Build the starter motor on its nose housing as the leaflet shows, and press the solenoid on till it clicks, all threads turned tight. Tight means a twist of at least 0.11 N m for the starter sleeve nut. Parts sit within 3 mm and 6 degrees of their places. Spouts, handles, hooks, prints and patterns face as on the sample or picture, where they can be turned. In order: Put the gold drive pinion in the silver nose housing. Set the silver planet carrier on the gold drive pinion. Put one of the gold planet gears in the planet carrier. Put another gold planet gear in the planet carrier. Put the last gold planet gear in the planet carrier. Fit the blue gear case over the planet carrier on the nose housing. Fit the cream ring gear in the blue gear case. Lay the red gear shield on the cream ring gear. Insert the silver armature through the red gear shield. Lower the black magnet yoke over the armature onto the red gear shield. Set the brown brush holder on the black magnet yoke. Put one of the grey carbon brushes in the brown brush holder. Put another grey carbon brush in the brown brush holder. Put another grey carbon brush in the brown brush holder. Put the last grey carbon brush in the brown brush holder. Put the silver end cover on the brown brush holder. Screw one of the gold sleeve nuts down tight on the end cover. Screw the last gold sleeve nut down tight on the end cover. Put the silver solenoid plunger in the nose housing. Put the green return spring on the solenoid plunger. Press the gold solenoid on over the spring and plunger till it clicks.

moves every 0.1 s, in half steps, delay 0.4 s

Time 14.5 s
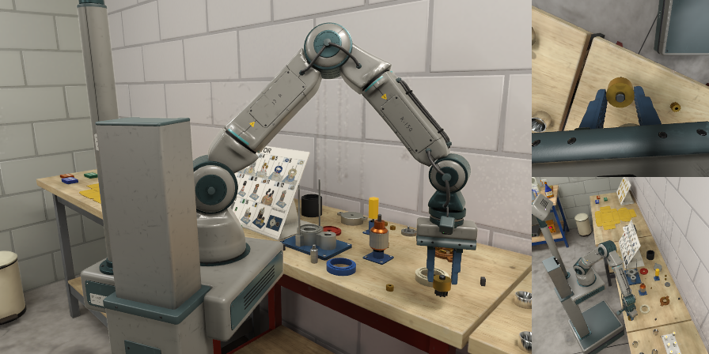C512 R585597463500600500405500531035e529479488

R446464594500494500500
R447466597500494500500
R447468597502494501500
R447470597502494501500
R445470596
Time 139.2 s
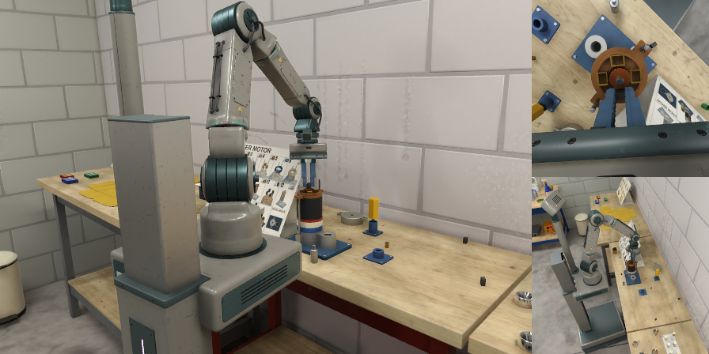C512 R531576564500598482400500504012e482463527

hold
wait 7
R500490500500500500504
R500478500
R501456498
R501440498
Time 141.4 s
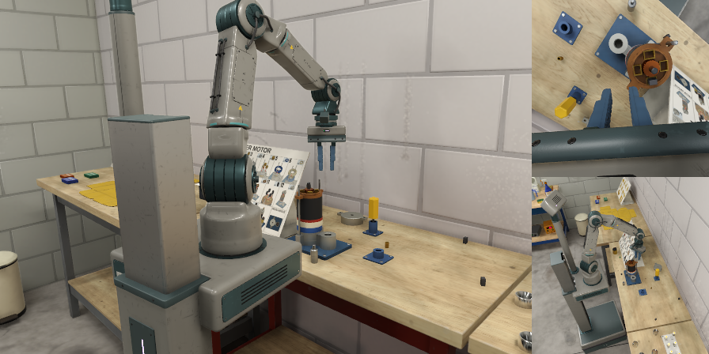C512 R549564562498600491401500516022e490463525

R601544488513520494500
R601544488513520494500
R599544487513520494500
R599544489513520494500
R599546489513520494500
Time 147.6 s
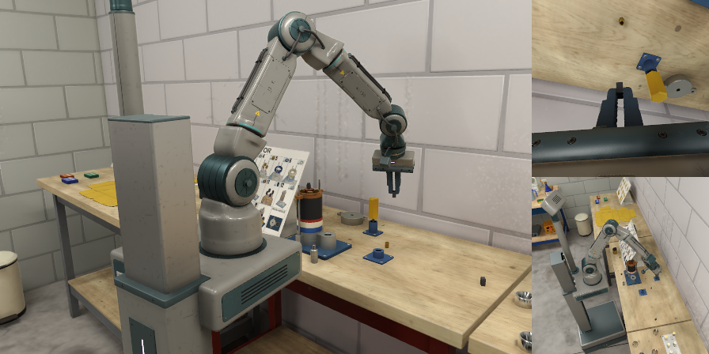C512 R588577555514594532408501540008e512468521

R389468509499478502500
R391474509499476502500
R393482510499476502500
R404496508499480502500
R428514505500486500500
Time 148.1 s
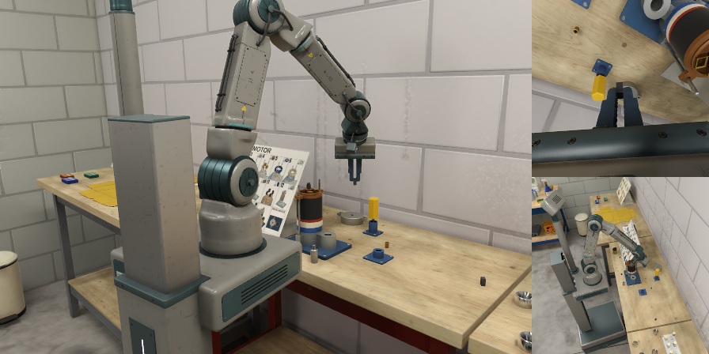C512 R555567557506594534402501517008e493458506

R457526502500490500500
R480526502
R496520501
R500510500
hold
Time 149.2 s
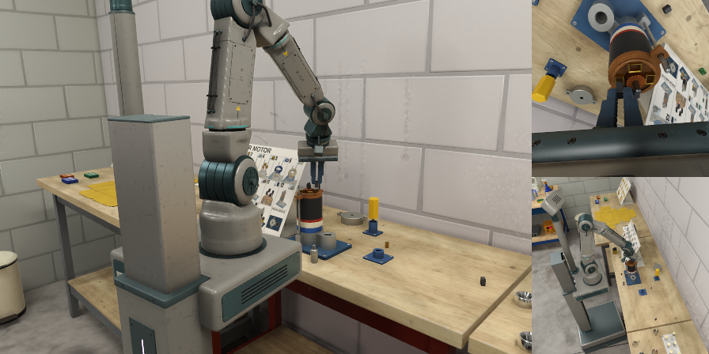C512 R536571559501594534400500503008e486456499

R500510500
R500510500
R500512500
R500512500
R500508500499500502500
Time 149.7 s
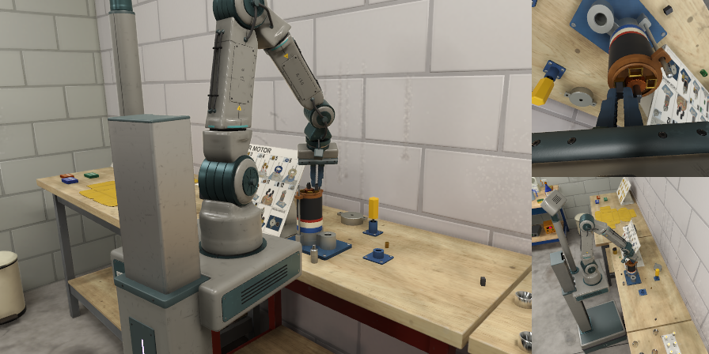C512 R536574559501594534400500503008e487456501

hold
hold
R500500500500500500500
hold
hold
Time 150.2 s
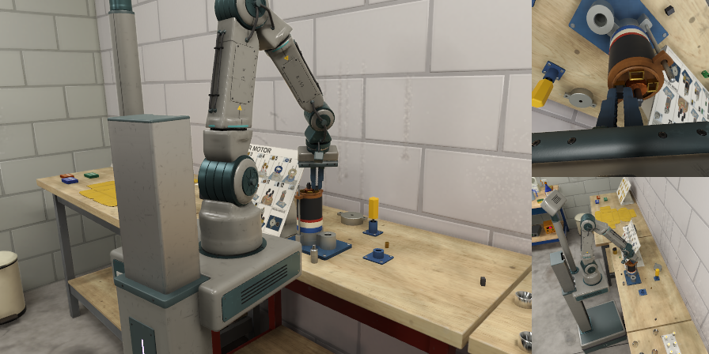C512 R536575559501594535400500503008e488456502

hold
R500500500500500500510
R500500500500500500503
hold
hold
hold
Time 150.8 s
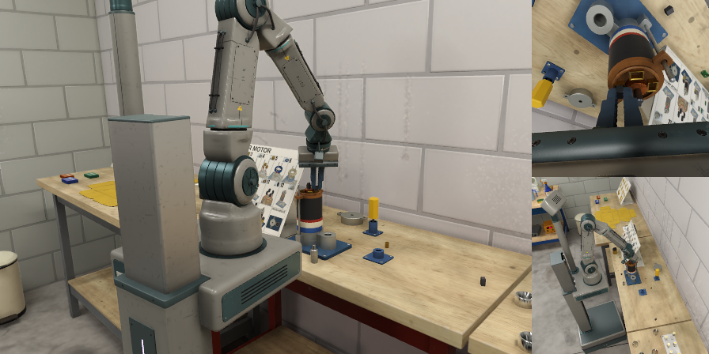C512 R536575559501594535400500503017e488456502

hold
hold
R500490500
R503480499500502500500
R511474491500506500500
R523474482498514499500
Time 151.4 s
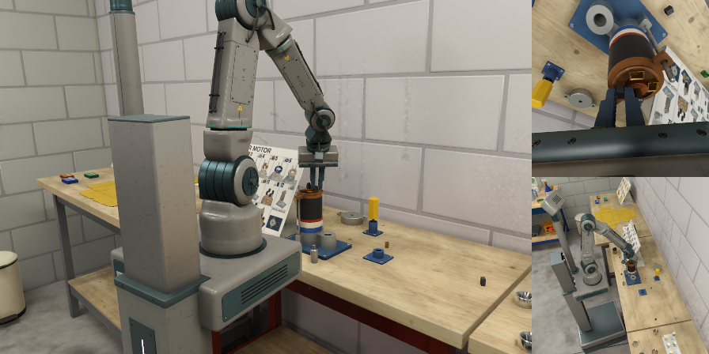C512 R536575559501594535400500503011e488456502

R541484467497524501500
R557496456497530501500
R565510450496534501500
R566518449496538501500
R567522447496538501500
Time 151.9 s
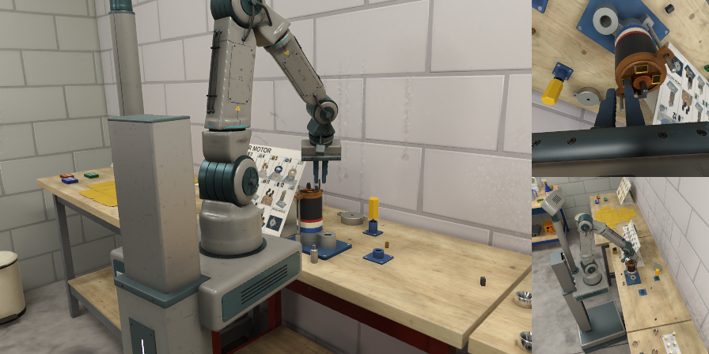C512 R542569554505594533401499516011e486456497

R567524445497538501500
R567526445497538501500
R567528447496538501500
R567530447496538501500
R567530447497538501500
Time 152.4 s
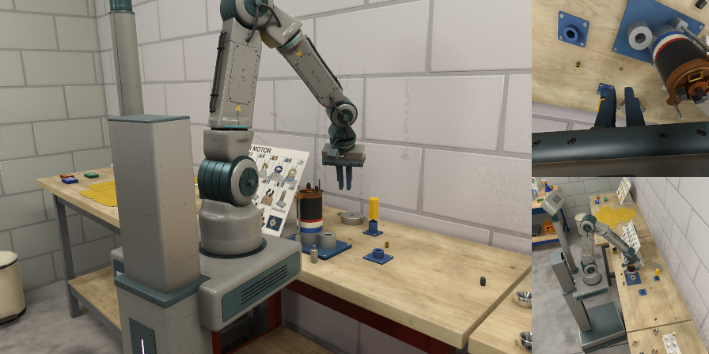C512 R560575540514595527412499548011e492457502

R565530446497538501500
R565532446497538501500
R565532446497538503500
R565532446497538503500
R565534446497538501500e559536533
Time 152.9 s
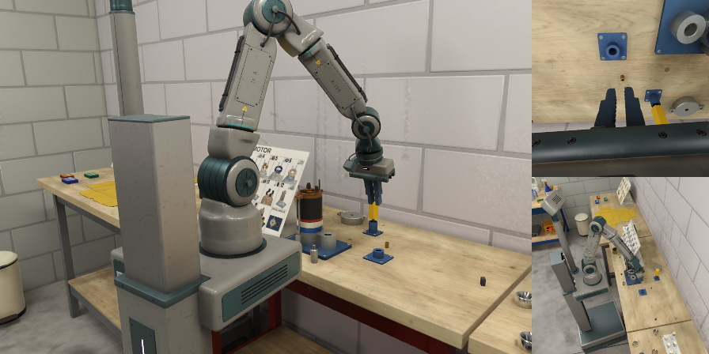C512 R578582526520596518434499575011e504461510

R565534446497538501500
R564534448499538504500
R565534446499538504500
R563534445499538502500
R563534445499538502500
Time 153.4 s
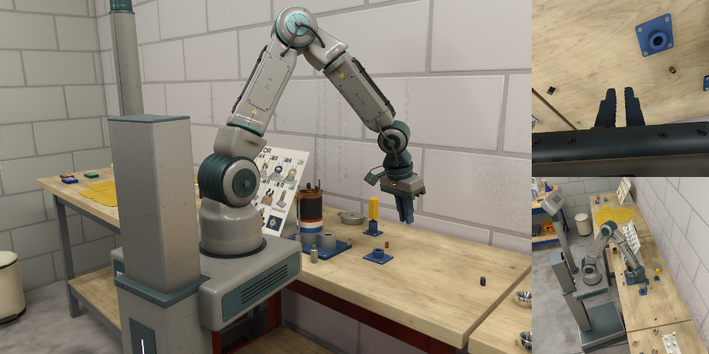C512 R593590513522597510461500592011e520470518

R562534447499536502500
R562534447499536504500
R562534447499536504500
R559534450499536502500e555566506
R550528458500530500500e546558503
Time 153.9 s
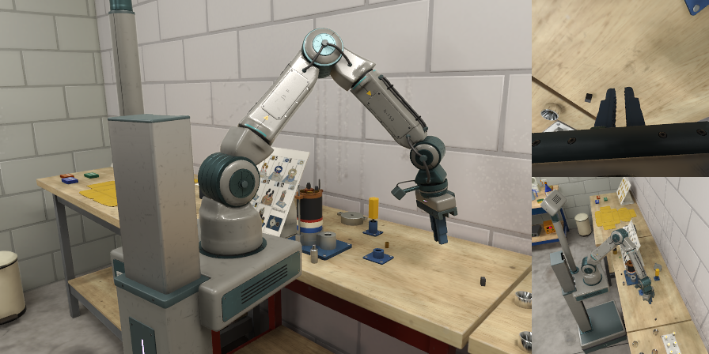C512 R610600499521598501495500600011e537484522

R538522469502524501500
R525514477502516501500
R515508486500510500500
R508504494
hold
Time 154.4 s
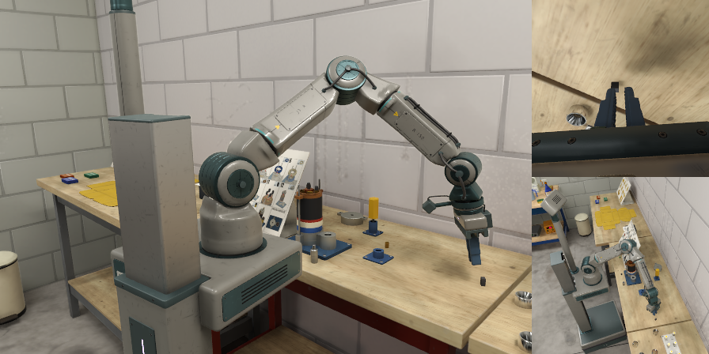C512 R625608486517598496526500597011e550500522

R501500498500500500500
hold
R498498499500500500519
R499500502501500503500
R499502502502500507500
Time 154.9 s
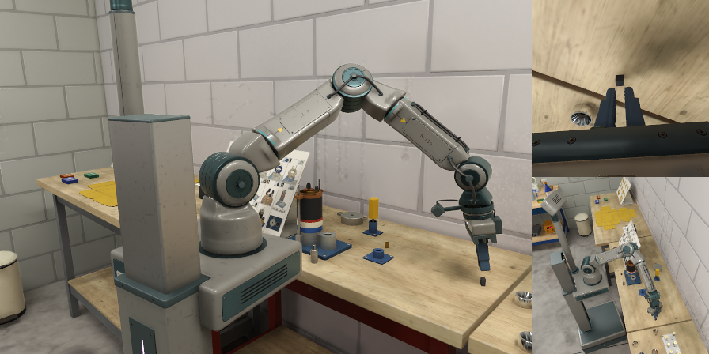C512 R627609485517598495529500596011e552502522

R500508500502500511500
R500510500505500516500
R500514500506502519500
R501516498505502516500
R498522499502500511500
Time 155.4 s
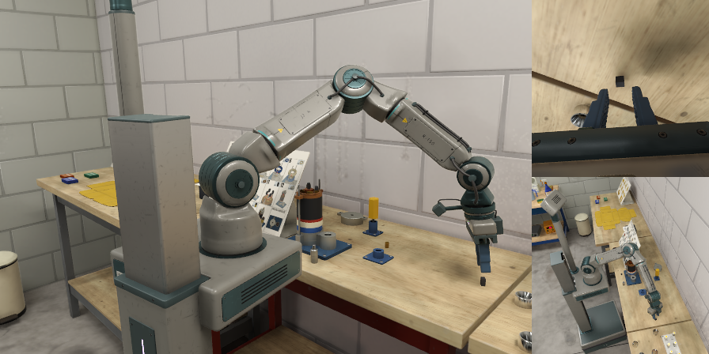C512 R627609485513599496529500596030e554504521

R498526499502500505500
R500522500
R502514501
R499508502
hold
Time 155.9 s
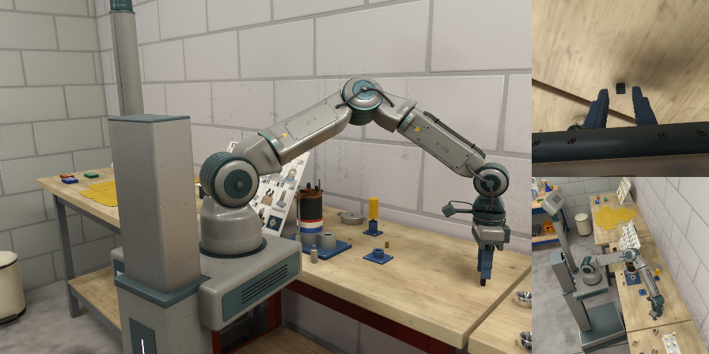C512 R626615485500600500530500596030e559511518

hold
hold
R500498500500500500470
hold
R500500500
hold
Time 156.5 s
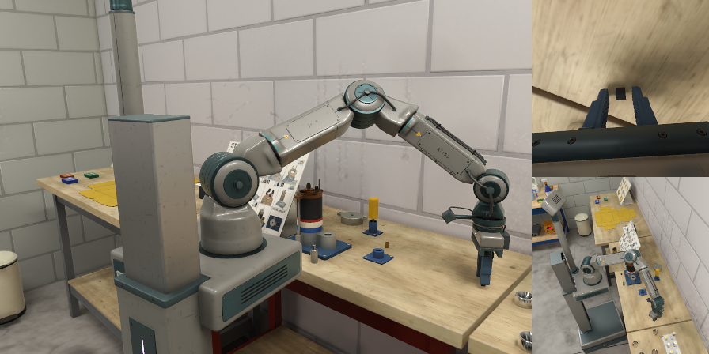C512 R627616485501600500530500596030e559512518

R500494500
R500482500
R492464506
R477446518500498500500
R457434532499496502500e456444531
R441432543499496502500e442436539
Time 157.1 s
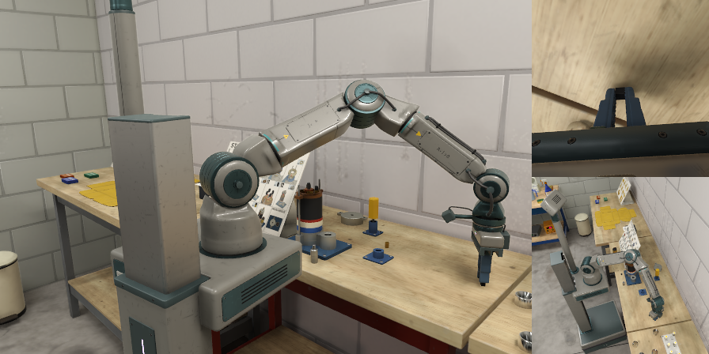C512 R627615485500600500530500596012e559511518

R429438552500494500500e431430540
R424442555500494500500
R422448556499494502500
R424450556499494502500
R424452556499494502500
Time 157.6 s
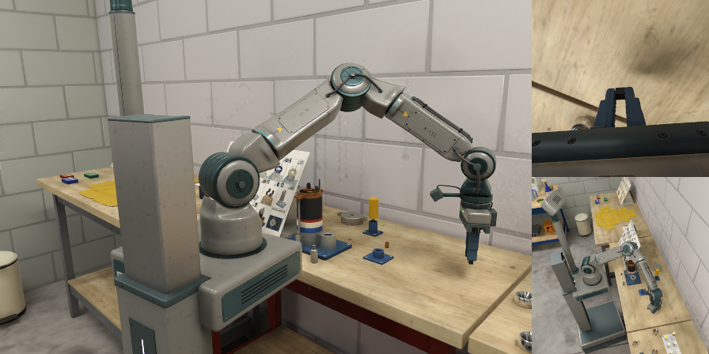C512 R615599494501600500526499596012e546496526

R421454558499494502500
R419456559500494500500
R419456559500494500500e409452507
R421456558499494502500
R421458560499494502500
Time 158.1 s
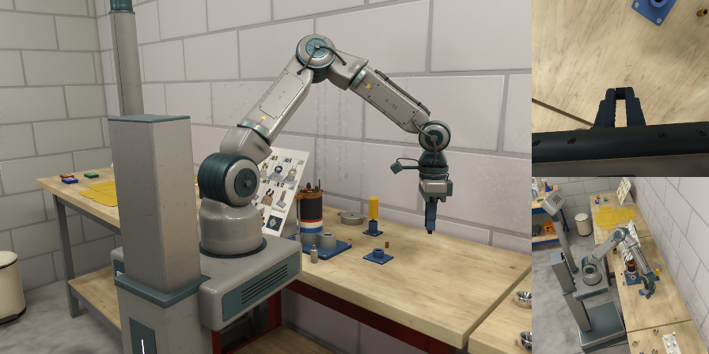C512 R594586509500600500521500598012e524479531

R419460559500494500500
R417462558502494501500
R419462559501494503500
R421464560499494502500e426472458
R418466561500494500500e433474450
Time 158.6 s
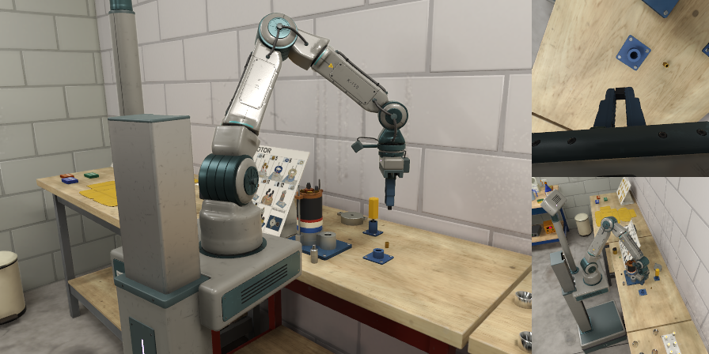C512 R572575524501600500516500599012e500467529

R415466562500494500500
R415468562499494502500
R415472562499494502500
R417478563502494501500
R418484561502494501500
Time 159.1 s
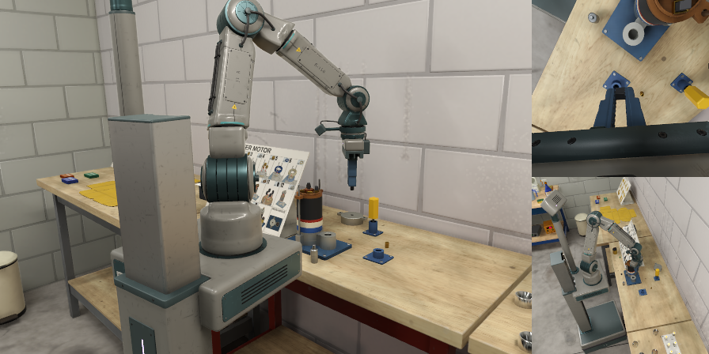C512 R550565540500600500510500599012e481459516

R429496552500494500500
R444514540500496500500
R464532526
R483548511501498503500
R497548503
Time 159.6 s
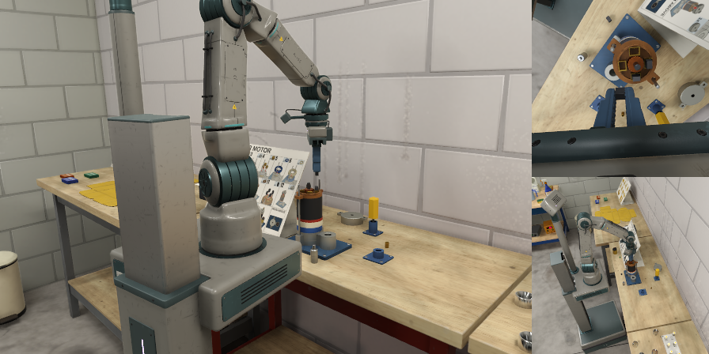C512 R530561556500600500505500600012e480455500

R502536501500500500500
R503520499
hold
hold
hold
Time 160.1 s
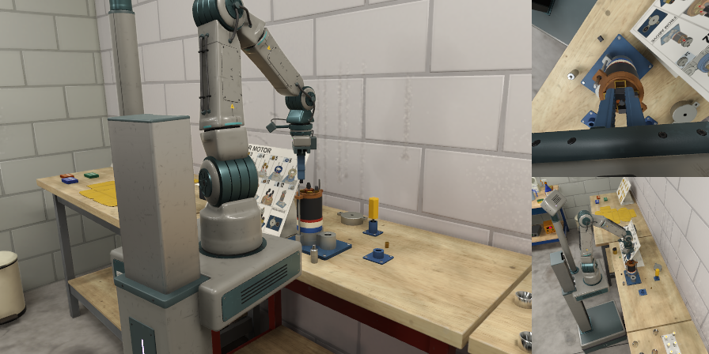C512 R525570559499600500503500600012e473458513

hold
hold
hold
R500498500
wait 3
R500502500
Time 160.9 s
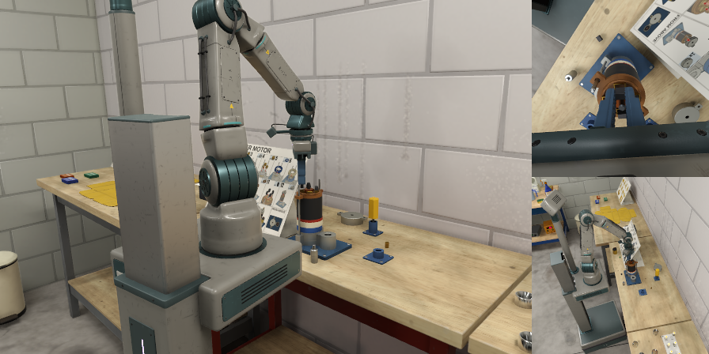C512 R525572559500600500503500600012e473458514

R500506500
R500510500
R500510500
R500510500
R501510498
R501510498
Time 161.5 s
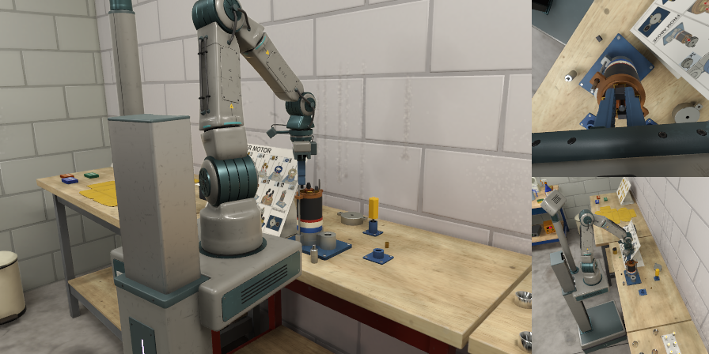C512 R525573559500600500503500600012e473458515

R500510500
R500510500
R500512500
R500510500
R500508500e492506510
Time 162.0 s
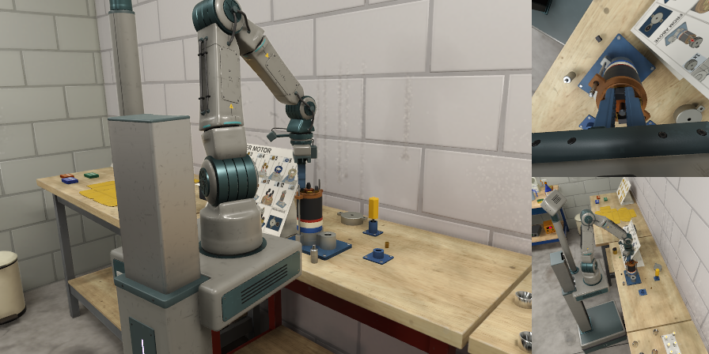C512 R525575559500600500503500600012e473459518

Re492506510
hold
hold
R502500501
hold
